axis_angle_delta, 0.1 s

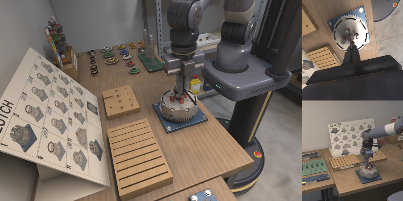R 418 209 1005, 0 1 -100, -100 5 0, 4. Base. Camera 635 631 1344, -20 -75 -63, -95 31 -8

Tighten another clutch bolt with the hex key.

position: 0.0 0.0 0.0; rotation: 0.00 0.00 -1.00 30.0; gripper: 0.0
base: 0.0 0.0 0.0
